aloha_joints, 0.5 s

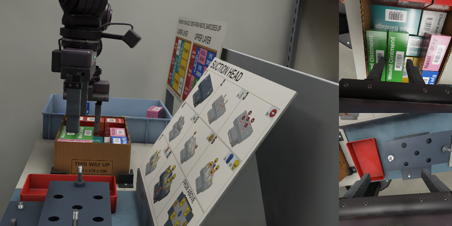R joints 109 73 -117 114 -80 2 129, 408 -348 220, 0 0 -100, 0 -100 0, 110. L joints 87 11 -112 97 -67 -7 90, 392 -2 109, 1 0 -100, 100 6 1, 46. Torso joints 828. Base. Camera 491 -1118 409, 10 97 -22, 99 -8 9
[1.514, 0.186, -1.962, 1.698, -1.177, -0.118, 1.564, 0.41, 1.909, 1.273, -2.044, 1.982, -1.394, 0.029, 2.260, 1.00, 0.828, 0.000, 0.000, 0.000]

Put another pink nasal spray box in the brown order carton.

[1.603, 0.324, -1.970, 1.771, -1.181, -0.058, 1.453, 0.45, 1.906, 1.270, -2.045, 1.981, -1.391, 0.027, 2.261, 1.00, 0.830, 0.000, 0.000, 0.000]
